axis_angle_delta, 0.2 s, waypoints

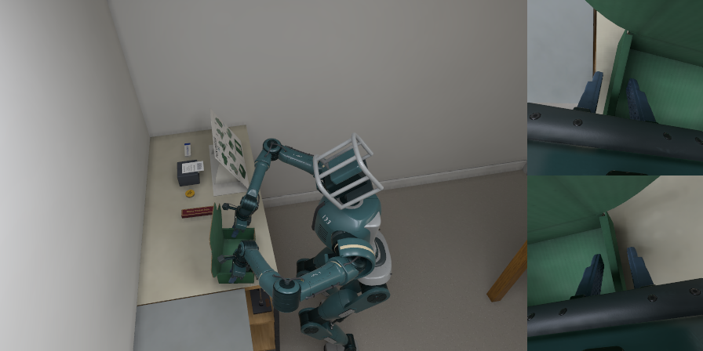R 510 -77 56, 38 0 -92, 0 -100 0, 34. L 505 154 56, 38 0 -93, 0 -100 0, 35. Base. Camera 314 993 1464, 3 -71 -70, -100 -1 -4

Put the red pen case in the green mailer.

right position: -0.5 -0.6 4.8; rotation: 0.00 1.00 0.03 6.0; gripper: 3.7
left position: -0.3 0.2 4.8; rotation: 0.00 1.00 0.00 6.4; gripper: 3.7
base: 0.0 0.0 0.0
